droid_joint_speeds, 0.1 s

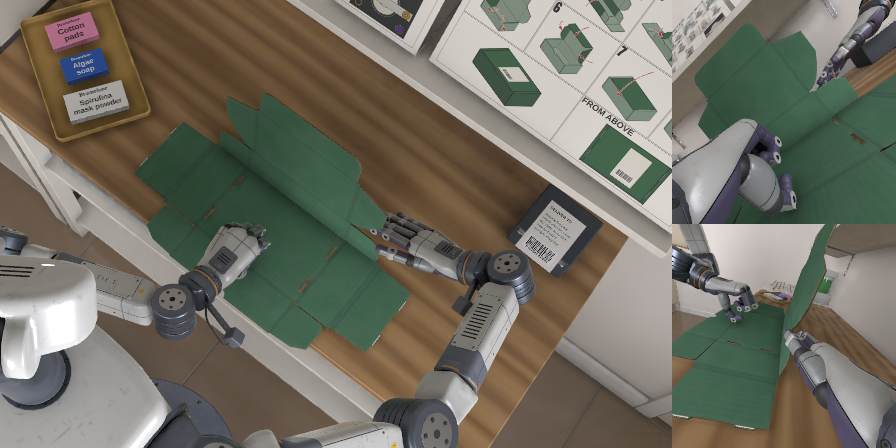R joints 51 33 -51 45 113 -88 -74, 558 -226 888, -35 32 -88, 22 94 25, 29, tips 55 104 75, 27 145 95, 4 151 105, -18 146 97, -40 123 86. L joints 12 19 -70 111 -52 -74 77, 449 -5 884, 60 -2 -80, -80 3 -60, 2, tips 15 -26 105, 21 -42 63, 6 -44 74, -10 -40 66, -21 -39 59. Torso joints 775. Base. Camera 64 -320 2385, 31 15 -94, 60 -80 7

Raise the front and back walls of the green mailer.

[-0.23, 0.42, 0.29, 0.20, 0.09, 0.09, -0.99, 0.72, 0.000, 0.000, 0.000, 0.000, 0.000, 0.000, 0.001, -0.027, 0.032, 0.000, 0.000, 0.000, 0.000, 0.000, 0.000, 0.09, 0.30, 0.01, 0.41, 0.53, 0.21, -0.32, 0.96, 0.000, 0.000, 0.000, 0.000, 0.000, 0.000, 0.000, 0.000, 0.000, 0.000, 0.000, 0.000, 0.000, 0.000, 0.000, 0.001, 0.000, 0.000, 0.00]
